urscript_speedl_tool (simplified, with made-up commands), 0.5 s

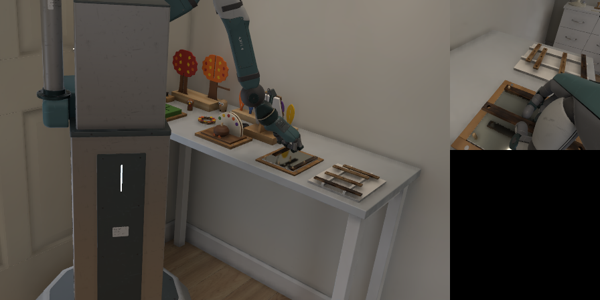R 269 646 1597, 21 85 48, 79 14 -60, 2, tips 18 33 107, 18 58 108, 6 43 68. Base. Camera 681, 3 39 92, 100 -9 0

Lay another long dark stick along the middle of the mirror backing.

speedl(in_tool([-0.020, 0.029, 0.041, -0.01, 0.00, 0.00]), a=5)
rq_move(255)
set_thumb([0.000, 0.000, 0.000])
set_index([0.000, 0.000, 0.000])
set_middle([0.000, 0.000, 0.000])
set_base([0.000, 0.000, 0.000])
